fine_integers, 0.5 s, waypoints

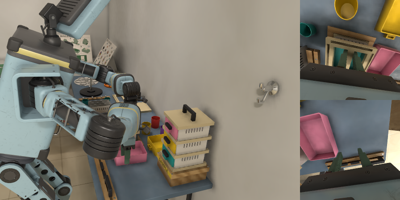R 328 -286 92, 0 0 -100, 0 -100 0, 48. L 425 -20 81, -1 0 -100, 0 -100 0, 17. Base. Camera 83 -1117 738, 35 85 -40, 93 -35 6
32780,-28595,9188,-31383,23,55,4775,42485,-2041,8134,-31410,41,170,1739,0,0,0

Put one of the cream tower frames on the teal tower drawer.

32978,-28630,9165,-31342,-103,118,4775,42449,-2005,8072,-31392,37,386,3635,27,7,-4
